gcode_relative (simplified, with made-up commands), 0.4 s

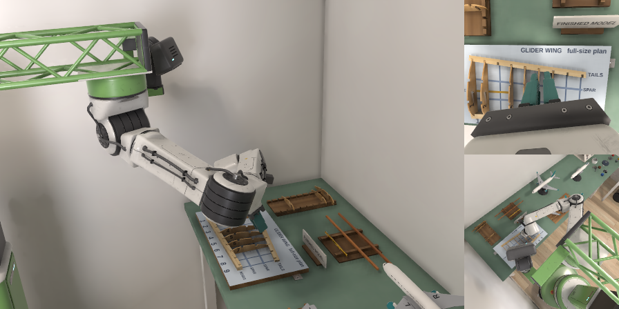R 685 3 78, 40 7 -91, 19 -98 1, 13. Base. Camera 282 -1172 841, 25 89 -39, 96 -29 -5

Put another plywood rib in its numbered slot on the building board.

G91 G1 X63.1 Y61.6 Z4.5 A-1.2 B4.7 C24.7 S12.9
